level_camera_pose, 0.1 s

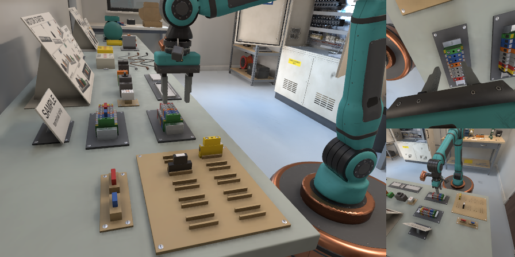R -34 229 688, 0 100 0, -96 0 -29, 50. Camera 312, 2 42 91, 100 -5 0
R492557422500600500404500471050

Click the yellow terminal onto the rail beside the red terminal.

R499557409501600500404500471050
